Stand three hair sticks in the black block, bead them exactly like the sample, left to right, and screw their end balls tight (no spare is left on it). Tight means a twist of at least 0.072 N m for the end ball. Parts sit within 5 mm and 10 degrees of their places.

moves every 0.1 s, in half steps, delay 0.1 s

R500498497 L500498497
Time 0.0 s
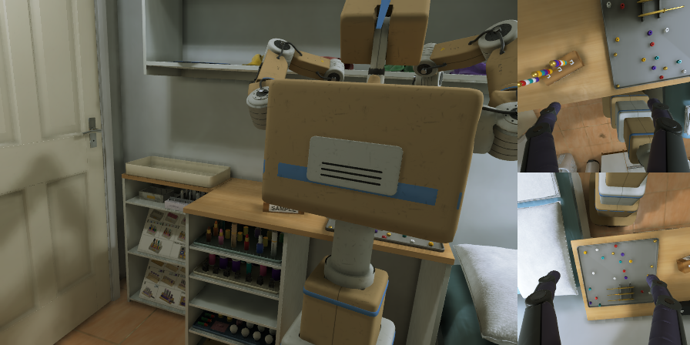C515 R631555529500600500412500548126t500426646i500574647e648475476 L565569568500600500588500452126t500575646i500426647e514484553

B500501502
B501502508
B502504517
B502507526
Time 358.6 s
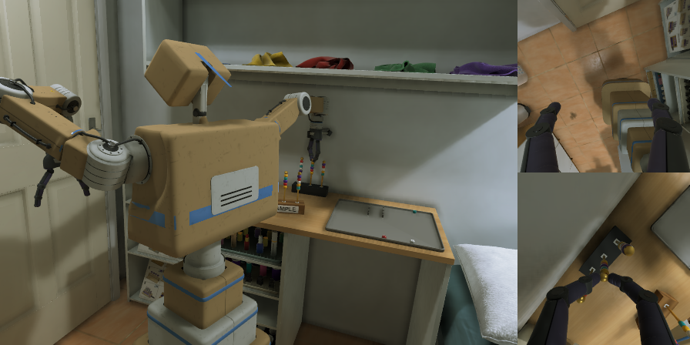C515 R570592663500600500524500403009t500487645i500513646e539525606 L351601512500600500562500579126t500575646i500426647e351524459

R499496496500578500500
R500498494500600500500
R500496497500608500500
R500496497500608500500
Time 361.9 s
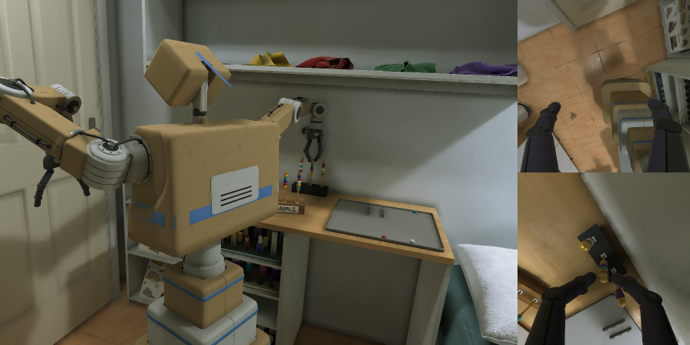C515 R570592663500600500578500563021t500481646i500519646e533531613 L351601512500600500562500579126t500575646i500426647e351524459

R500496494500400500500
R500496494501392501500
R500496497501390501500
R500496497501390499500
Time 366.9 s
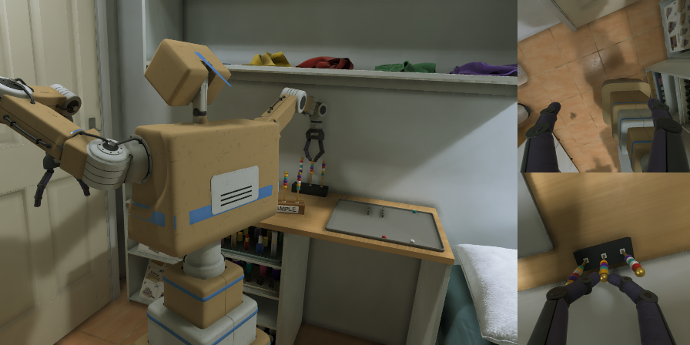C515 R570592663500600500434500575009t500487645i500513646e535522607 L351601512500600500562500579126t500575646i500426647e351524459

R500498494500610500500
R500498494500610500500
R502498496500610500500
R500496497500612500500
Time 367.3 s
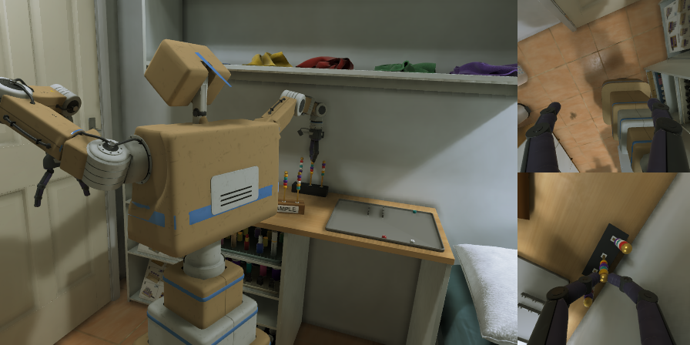C515 R570592663500600500509500600009t500487645i500513646e534526610 L351601512500600500562500579126t500575646i500426647e351524459

R500498497500610500500
R499498496500606500500
R500496494500588500500
R500498494500568500500t500506498i500491497
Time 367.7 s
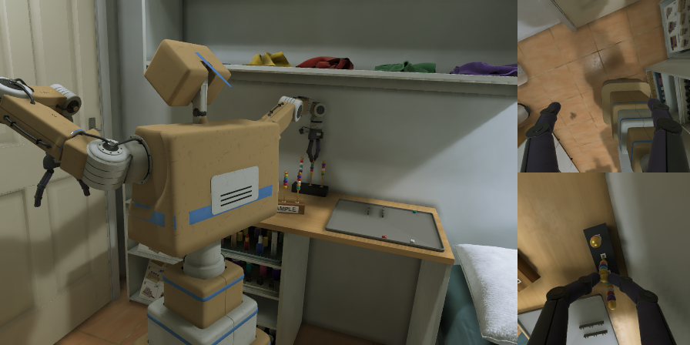C515 R570592663500600500574500568009t500487645i500513646e533532613 L351601512500600500562500579126t500575646i500426647e351524459

R500498497500538500500t500502499i500497499
Rt500499500i500501500
Rt500497500i500503500
Rt500496500i500504500
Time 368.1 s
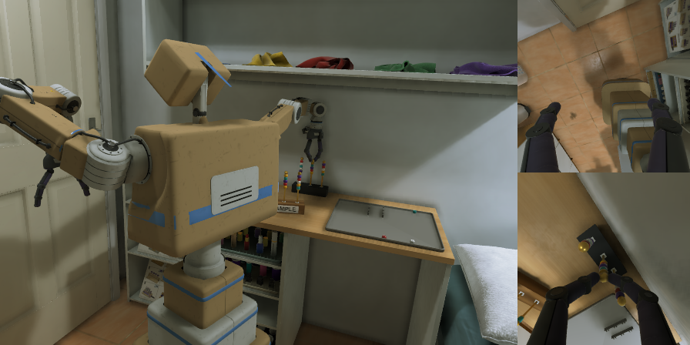C515 R570592663500600500584500554013t500485646i500514646e533533614 L351601512500600500562500579126t500575646i500426647e351524459

hold
Rt500497500
Ri500502500
R500496494500496500500t500498500
R500496494500476500500
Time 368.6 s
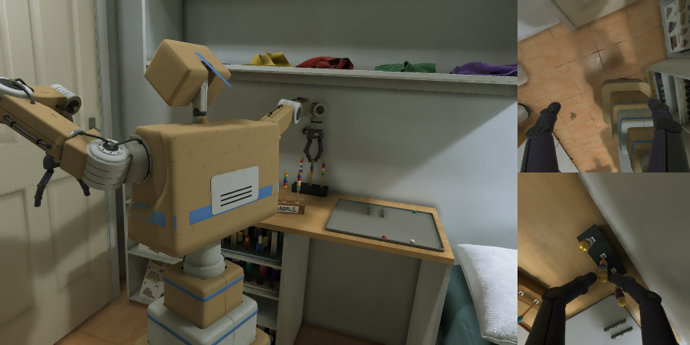C515 R570592663500600500584500555020t500481646i500518646e533533614 L351601512500600500562500579126t500575646i500426647e351524459

R500496497500450500500
R500496497500422500500i500501501
R499496496501402501500
R499496496501392501500
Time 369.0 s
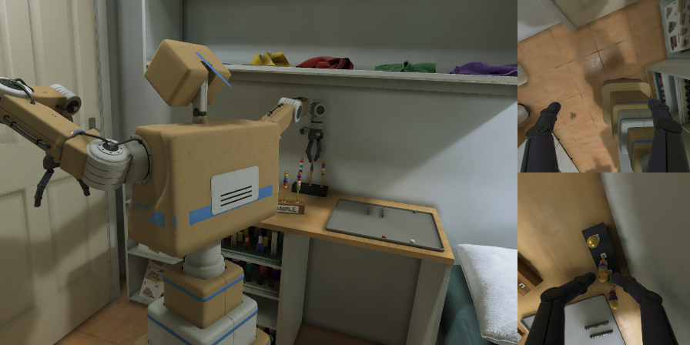C515 R570592663500600499554501584023t500480646i500519646e534530612 L351601512500600500562500579126t500575646i500426647e351524459

R499496496500388500500
R500496497501392499500
R500496497501390499500
R502496496500390500500
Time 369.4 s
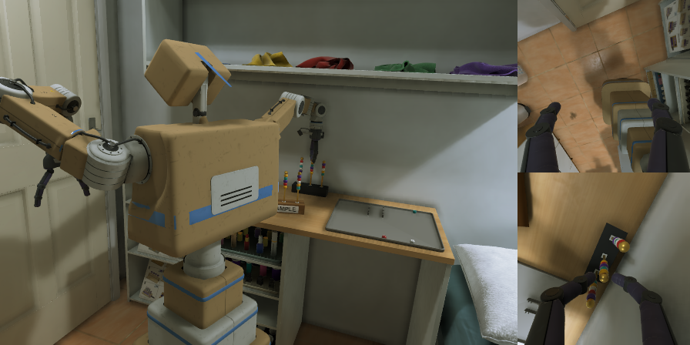C515 R570592663500600500476500597023t500480646i500520647e535524609 L351601512500600500562500579126t500575646i500426647e351524459

R502496496500392500500
R499496496500392500500
R499496496501390501500
R500496497501388501500
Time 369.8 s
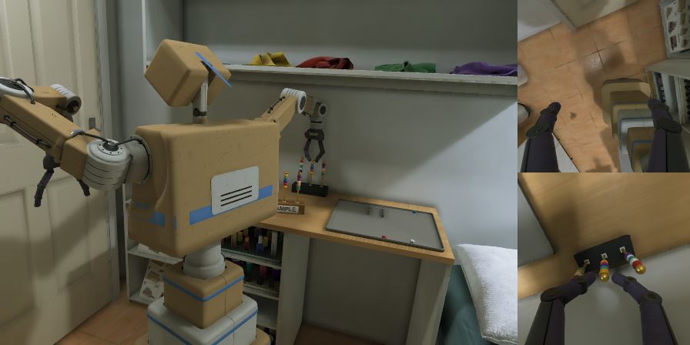C515 R570592663500600499414501551023t500480646i500520647e535521607 L351601512500600500562500579126t500575646i500426647e351524459

R500496497500390500500
R500496497500390500500
R500496497500392500500
R500496497501392501500
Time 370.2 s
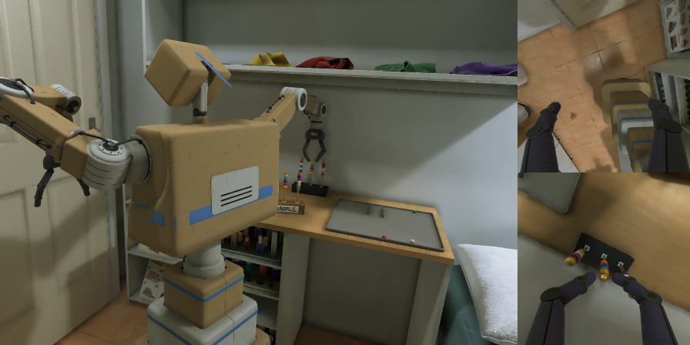C515 R570592663500600499404500473023t500480646i500520647e535520606 L351601512500600500562500579126t500575646i500426647e351524459

R499496496501392501500
R500496494501392501500
R502496496500390500500e510516505
R500498497500392500500
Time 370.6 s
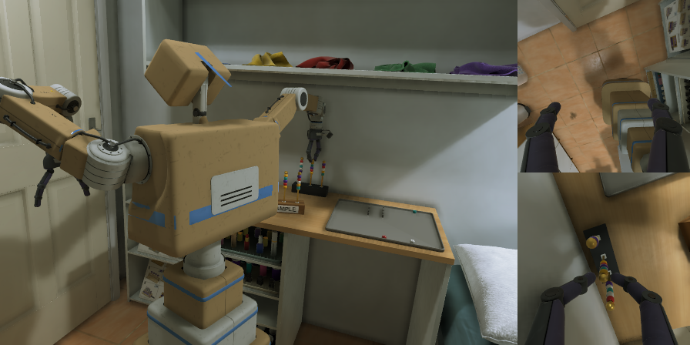C515 R570592663500600500452500412023t500480646i500520647e537521606 L351601512500600500562500579126t500575646i500426647e351524459

R500498497501394501500
R500496497501412501500
R502496496501432501500
R499496496500462500500
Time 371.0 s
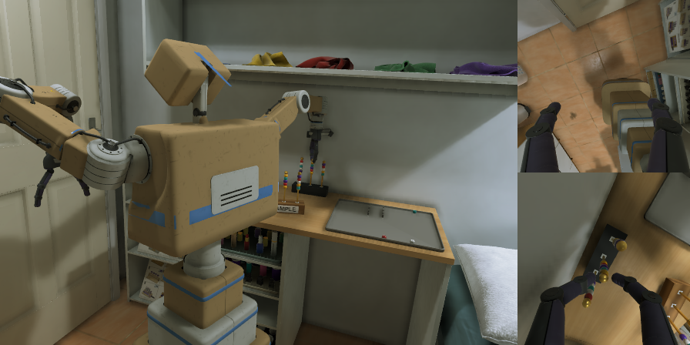C515 R570592663500600500520500402023t500480646i500520647e539524606 L351601512500600500562500579126t500575646i500426647e351524459

R499498496500486500500
hold
hold
R499496499501502501500
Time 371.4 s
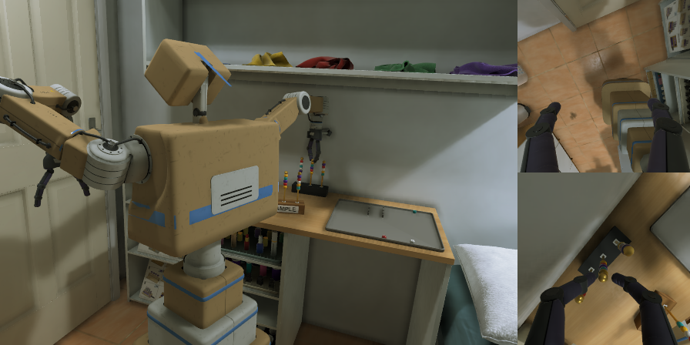C515 R570592663500600500531500405023t500480646i500520647e539525606 L351601512500600500562500579126t500575646i500426647e351524459

Rt500504501i500494500
hold
Rt500504500i500494499
Ri500496499
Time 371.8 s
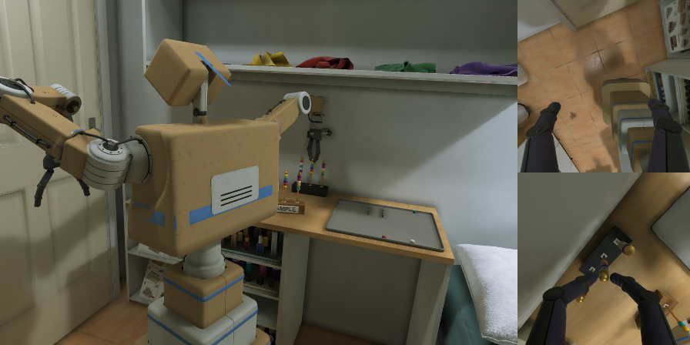C515 R570592663500600500530500405015t500483646i500515647e539525606 L351601512500600500562500579126t500575646i500426647e351524459

R500498497500504500500t500506498i500492497
R500498497500524500500t500509497i500487495
R500496497500550500500t500510496i500486494
R500496497501578499500i500487495
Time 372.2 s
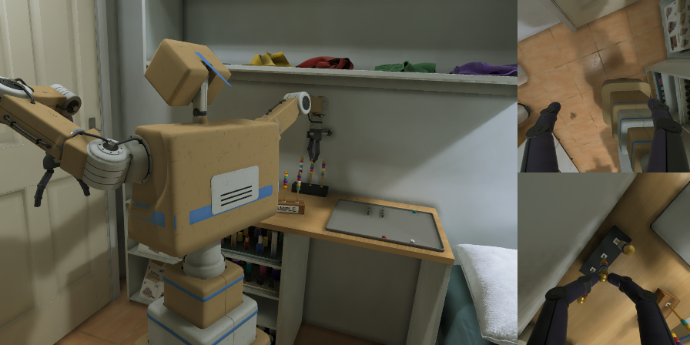C515 R570592663500600500519500402010t500486646i500512646e539524606 L351601512500600500562500579126t500575646i500426647e351524459

R502496496501598499500t500508497i500488495
R500496494500610500500
R500496497500608500500i500489496
R500496497500610500500
